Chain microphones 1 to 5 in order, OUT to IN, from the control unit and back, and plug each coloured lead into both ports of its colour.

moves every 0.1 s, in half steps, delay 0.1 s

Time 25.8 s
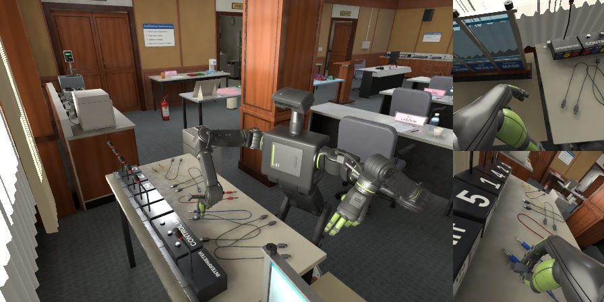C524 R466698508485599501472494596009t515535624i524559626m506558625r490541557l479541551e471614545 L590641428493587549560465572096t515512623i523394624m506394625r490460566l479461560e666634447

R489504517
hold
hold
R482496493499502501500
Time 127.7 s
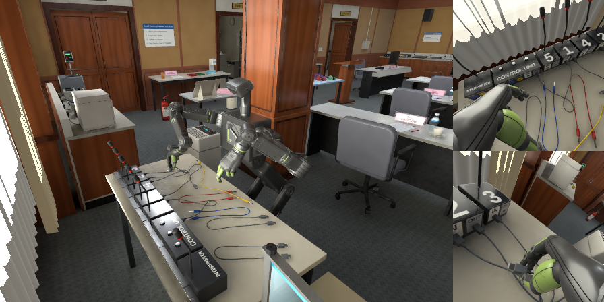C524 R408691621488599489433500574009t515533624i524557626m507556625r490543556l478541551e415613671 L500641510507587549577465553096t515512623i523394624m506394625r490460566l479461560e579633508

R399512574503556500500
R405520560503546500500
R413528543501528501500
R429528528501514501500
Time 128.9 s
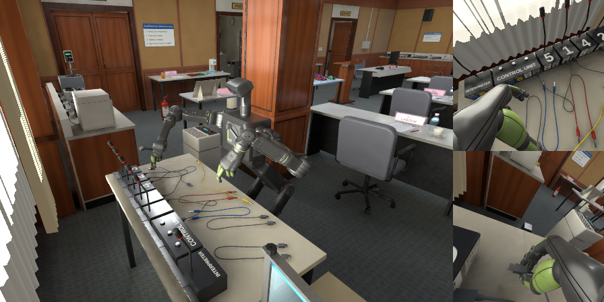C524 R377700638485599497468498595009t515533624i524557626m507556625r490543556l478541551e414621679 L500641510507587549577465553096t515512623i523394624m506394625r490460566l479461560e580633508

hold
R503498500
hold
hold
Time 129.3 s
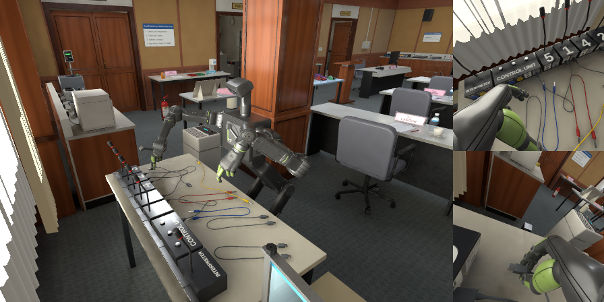C524 R377700637485599497468498595009t515533624i524557626m507556625r490543556l478541551e414621679 L500641510507587549577465553096t515512623i523394624m506394625r490460566l479461560e580633508

hold
hold
R483498491499498501500
R466496483499496504500
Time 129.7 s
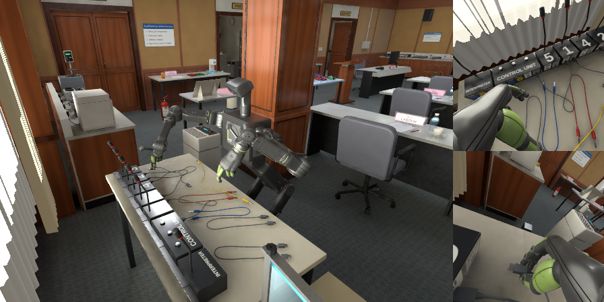C524 R376700637485599497468498595009t515533624i524557626m507556625r490543556l478541551e414621679 L500641510507587549577465553096t515512623i523394624m506394625r490460566l479461560e580633508

R458494474497498506500
R455494471497498503500
R461496474499498501500
R470498481
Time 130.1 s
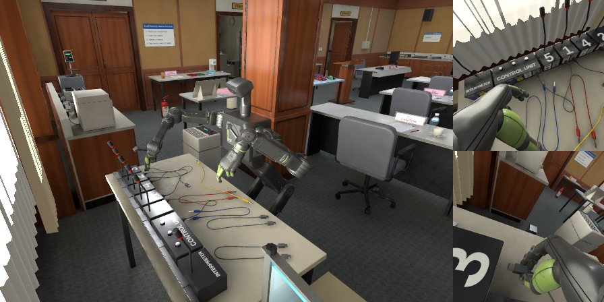C524 R367699631483598495466498594009t515533624i524557626m507556625r490543556l478541551e414622673 L500641510507587549577465553096t515512623i523394624m506394625r490460566l479461560e579633508

R482498490
R490496496
R494498497
R494498497
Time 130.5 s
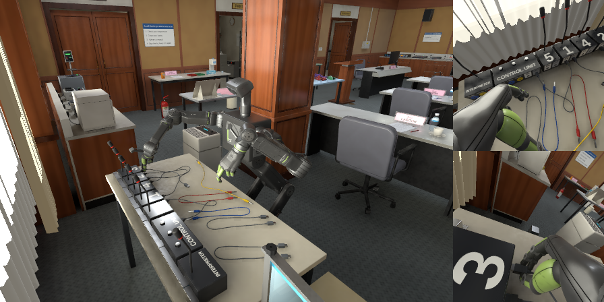C524 R363699628482598495466498594009t515533624i524557626m507556625r490543556l478541551e414623669 L500641510507587549577465553096t515512623i523394624m506394625r490460566l479461560e580633508

R493498499
R493498499
hold
R499498499499500501500
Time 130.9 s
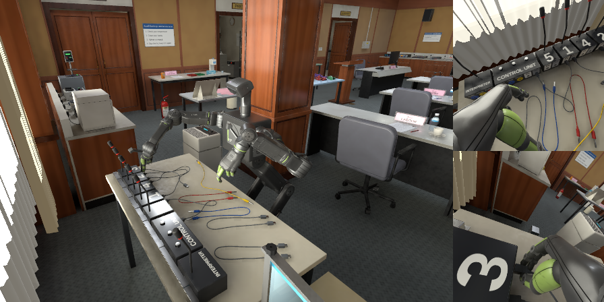C524 R362699628482598495466498594009t514533624i524557626m507556625r490543556l478541551e414624667 L500641510507587549577465553096t515512623i523394624m506394625r490460566l479461560e580633508

R499498499
hold
hold
hold
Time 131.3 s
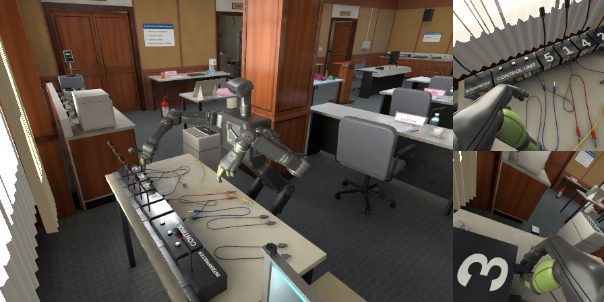C524 R362699628482598495466498594009t514533624i524557626m507556625r490543556l478541551e414624667 L500641510507587549577465553096t515512623i523394624m506394625r490460566l479461560e579633508

Rt503522492i497488495m499491495
R494498497t505532486i496483493m499486493
R492498491t505534485i496482492m499485492
R490498487m498485492
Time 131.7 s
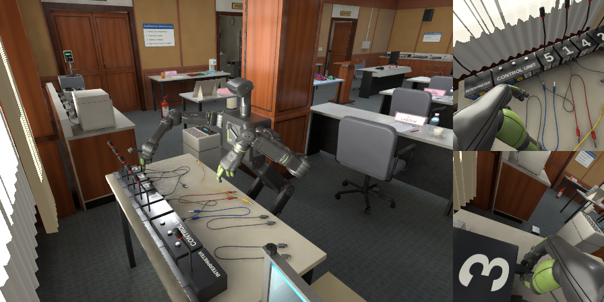C524 R362699628482598495467498594008t514534624i523557626m508557625r490543556l478541551e414624667 L500641510507587549577465553096t515512623i523394624m506394625r490460566l479461560e579633508

R487496482i497481492
R485494479
R485496476
R485498476t507533485i494480492m501483492
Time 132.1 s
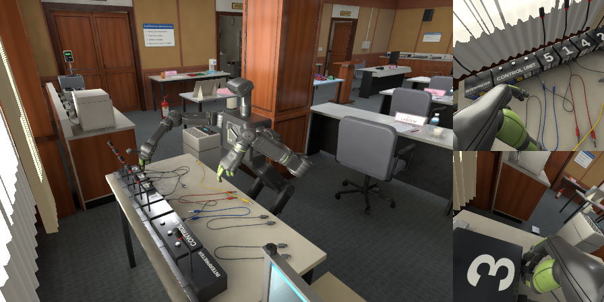C524 R360699626482598497467497594007t511535624i527557626m504558625r490543556l478541551e414626663 L500641511507587549577465553096t515512623i523394624m506394625r490460566l479461560e579633508

R487496476
hold
R486498477
R487500479t507532485i493478491m499479490
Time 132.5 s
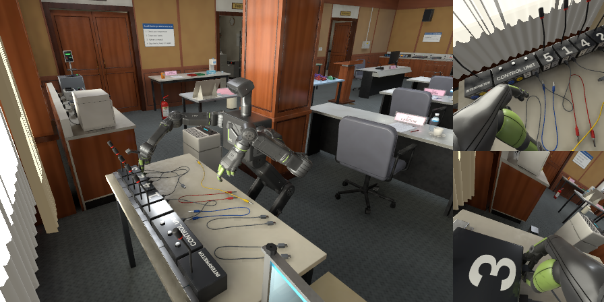C524 R360699626483599497468497595007t512537624i527558627m506559626r490543556l478541551e414626662 L501641511506587548577465553096t515512623i523394624m506394625r490460566l479461560e579633508

R494498491
R500498506
R504498507
R506496506
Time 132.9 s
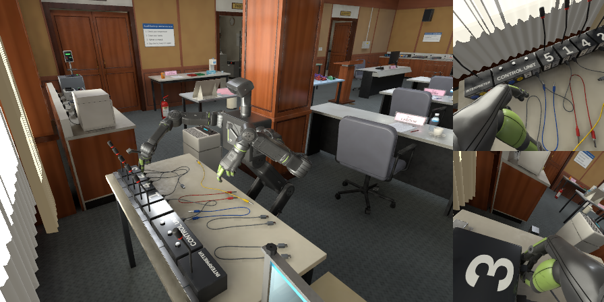C524 R360699627482598496467498594007t514535624i530556626m508557626r490543556l478541551e414625664 L500641510506587549577465553096t515512623i523394624m506394625r490460566l479461560e579633508

R506496503t505535483
hold
hold
hold
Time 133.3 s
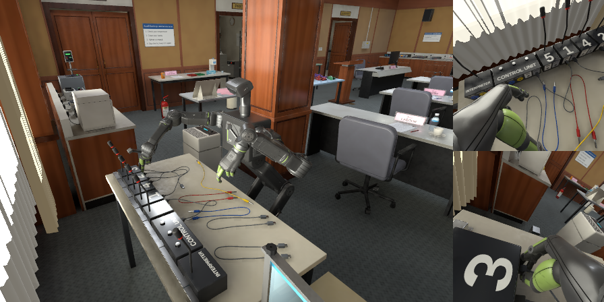C524 R361699627482598495466498594007t515535625i531556626m508557626r490543556l478541551e414624666 L500641510507587549577465553096t515512623i523394624m506394625r490460566l479461560e580633508

hold
hold
hold
hold
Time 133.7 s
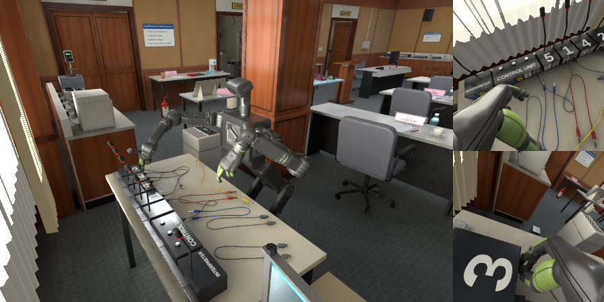C524 R361699627482598495466499594007t515535625i531556626m509557626r490543556l478541551e414624666 L500641510507587549577465553096t515512623i523394624m506394625r490460566l479461560e580633508

hold
R501498501t504531486i490483493m497484492
R499498501t502513494i492496497m498497496r500498503l500500502
R497498500t500491499i495512499m498512499r500499505l500499503
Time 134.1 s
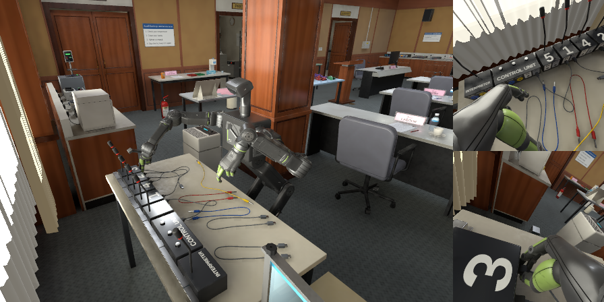C524 R361699627482598495466498594008t516534625i528557626m509557625r490542557l478541552e414625666 L500641510507587549577465553096t515512623i523394624m506394625r490460566l479461560e580633508

R499494501t499483500i496519499m498519500r500498506l501498507
R508474509t500481500i499520499m500520500
R520452520500496500500t500488500i499511499m499510500r500500502e503462534
R534442543500478500500t500497500i499503500r500500502l500500502e507448578
